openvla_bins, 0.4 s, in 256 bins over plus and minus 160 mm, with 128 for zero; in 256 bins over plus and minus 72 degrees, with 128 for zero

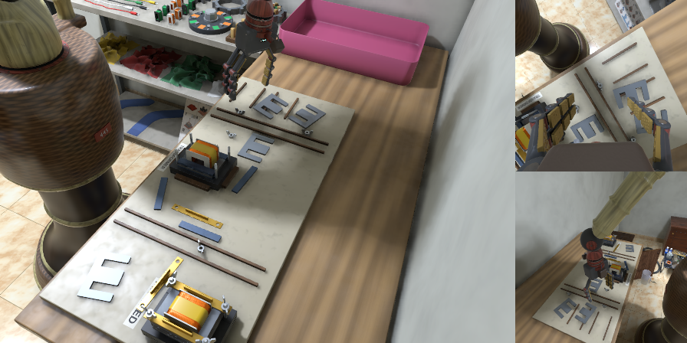R -25 -227 1014, -15 66 74, 79 -37 49, 106. Base. Camera 692, 4 -69 -72

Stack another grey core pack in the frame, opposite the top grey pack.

159 109 169 133 111 111 205 128 128 128
